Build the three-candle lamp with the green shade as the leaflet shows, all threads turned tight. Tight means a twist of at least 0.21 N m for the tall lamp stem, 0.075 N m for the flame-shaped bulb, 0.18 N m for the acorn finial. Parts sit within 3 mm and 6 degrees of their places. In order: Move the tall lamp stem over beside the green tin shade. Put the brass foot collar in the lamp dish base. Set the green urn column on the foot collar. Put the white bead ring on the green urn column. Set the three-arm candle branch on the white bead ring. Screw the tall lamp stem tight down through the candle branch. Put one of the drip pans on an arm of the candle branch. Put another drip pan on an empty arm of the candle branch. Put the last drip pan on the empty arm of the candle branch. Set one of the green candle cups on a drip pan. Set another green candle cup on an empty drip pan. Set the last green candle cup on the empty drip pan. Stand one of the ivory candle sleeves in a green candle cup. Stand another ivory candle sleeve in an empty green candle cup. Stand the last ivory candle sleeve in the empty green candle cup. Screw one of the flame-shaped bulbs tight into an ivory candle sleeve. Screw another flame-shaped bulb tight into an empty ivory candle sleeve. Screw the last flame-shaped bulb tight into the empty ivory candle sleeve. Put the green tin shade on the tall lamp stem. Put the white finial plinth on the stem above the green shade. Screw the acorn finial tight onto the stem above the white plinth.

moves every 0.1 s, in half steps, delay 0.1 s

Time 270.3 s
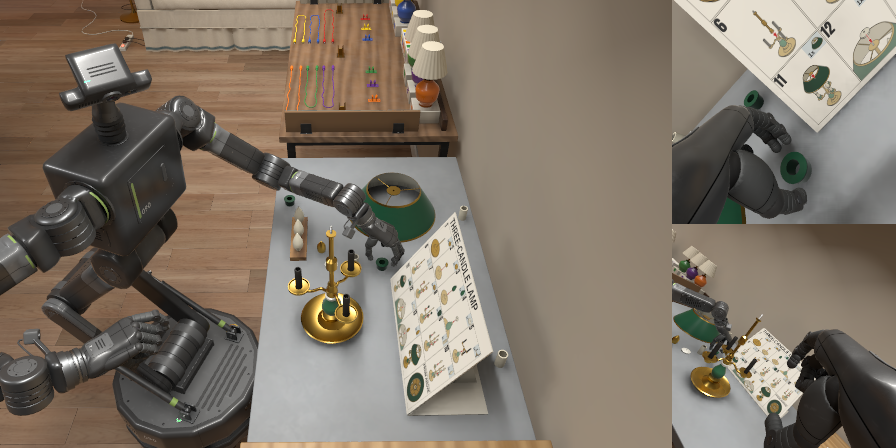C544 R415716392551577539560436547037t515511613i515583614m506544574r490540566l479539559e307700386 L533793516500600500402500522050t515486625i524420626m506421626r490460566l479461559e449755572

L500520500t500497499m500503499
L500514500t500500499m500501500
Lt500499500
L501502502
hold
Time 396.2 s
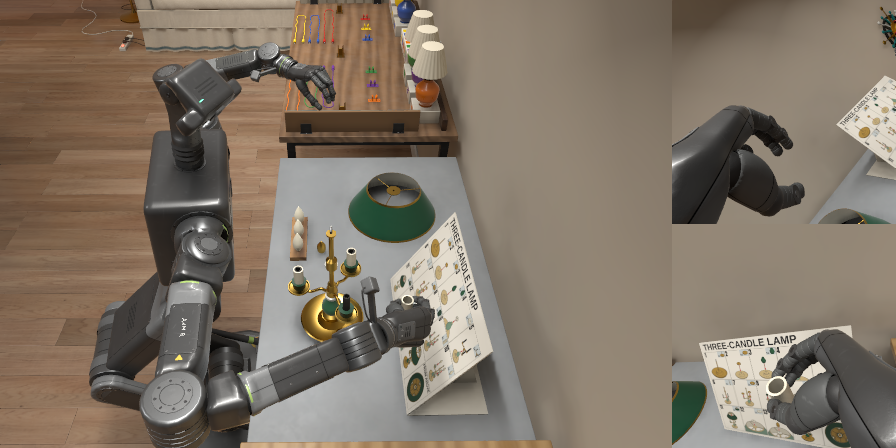C544 R533721416505555584600501494019t515529624i524562625m506563625r490543556l478541551e434692345 L490703586555571456445571544040t515481625i523426626m506426625r490460566l479461560e377702611

B457517433
B459516435
B463515441
R507502501500500500500 B470512452
B479508465
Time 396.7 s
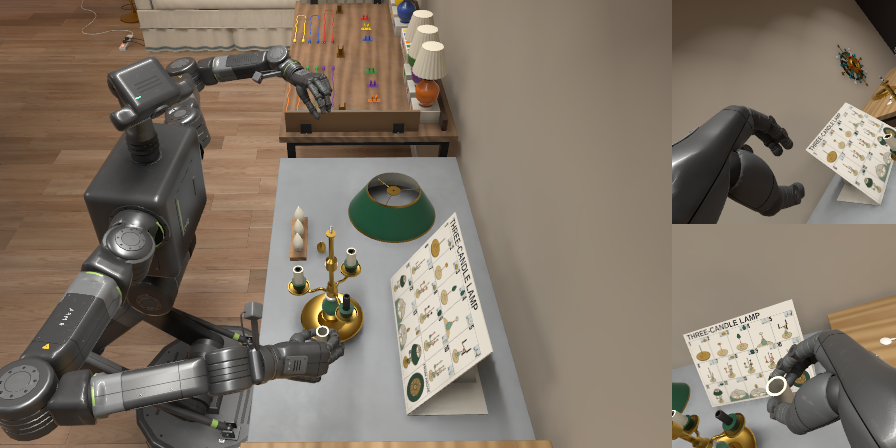C544 R493720398523555580596500472019t515529624i524562625m506563625r490543556l478541551e378692351 L488703573545570445456571555040t515481625i523426626m506426625r490460566l479461560e386702623

B489504482
hold
hold
hold
hold
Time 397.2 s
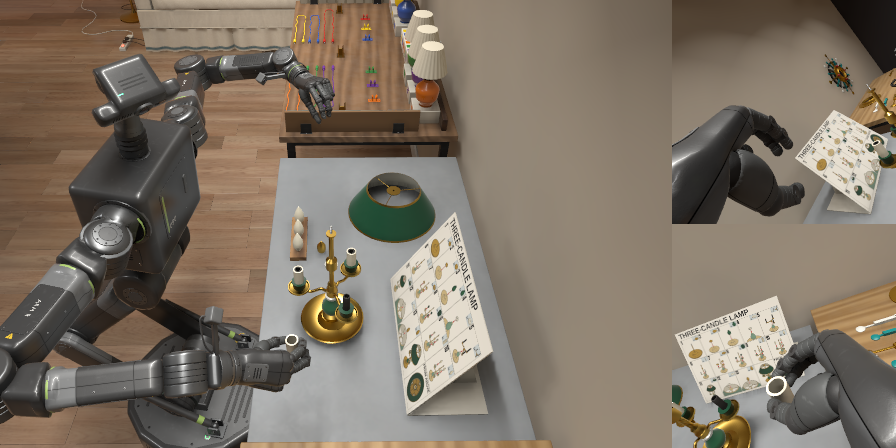C544 R479721394530555578593500464019t515529624i524562625m506563625r490543556l478541551e364693355 L489703568540571441461571559040t515481625i523426626m506426625r490460566l479461560e390702626

hold
hold
hold
hold
R506502504
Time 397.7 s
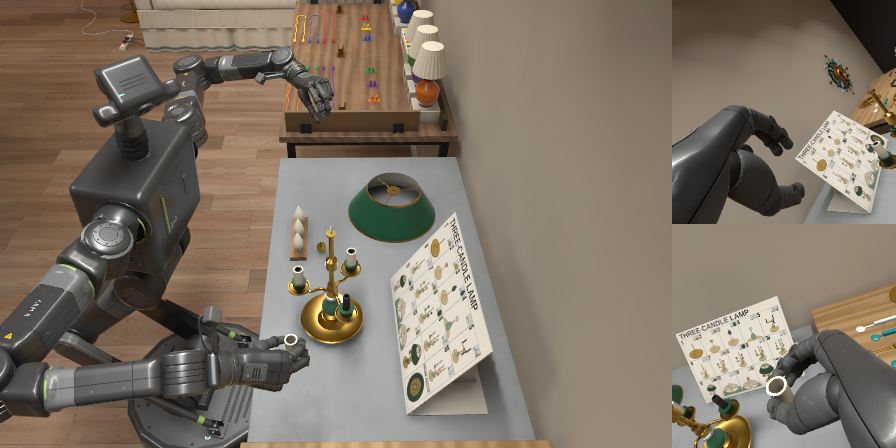C544 R478720394530555578593500464019t515529624i524562625m506563625r490543556l478541551e364692355 L488703568540570441461571559040t515481625i523426626m506426625r490460566l479461560e389702625

R511504512
R525512530
R543520548
R561530570500502500500
R572536587
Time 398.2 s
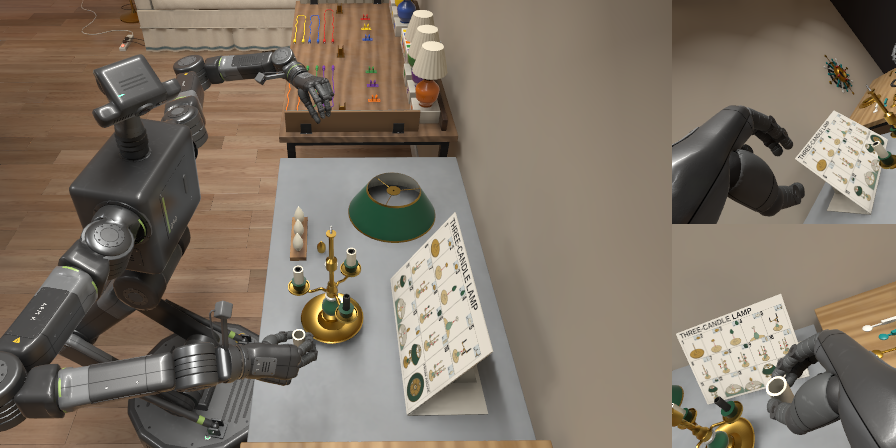C544 R483723399530555578593500464019t515529624i524562625m506563625r490543556l478541551e369695353 L488703568540570441461571559040t515481625i523426626m506426625r490460566l479461560e389702625

R574540592
R577538593500502500500
R576538591500504500500
R574536588
R564532575e592552534
